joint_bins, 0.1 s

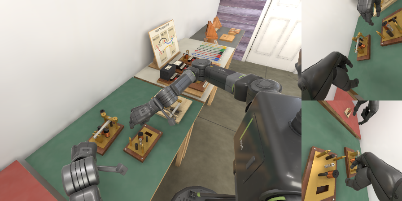R joints 76 47 -82 120 41 -63 29, 484 -121 113, 31 -19 -93, 70 71 9, 21, tips 15 22 124, 15 72 126, 6 44 73, -10 41 65, -22 39 58. L joints 67 40 -56 96 70 -60 -21, 571 130 162, 33 2 -94, -45 88 -14, 25, tips 15 -19 124, 15 -74 125, 6 -44 75, -10 -40 66, -21 -39 60. Torso joints 318. Base. Camera 268 327 713, 23 -71 -66, -95 -32 0

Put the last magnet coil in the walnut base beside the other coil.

131 125 130 115 132 130 121 62 128 128 128 128 128 128 128 128 129 128 128 128 128 128 128 128 128 128 128 128 128 128 66 128 128 128 128 128 128 128 128 128 128 128 128 128 128 128 128 128 128 128
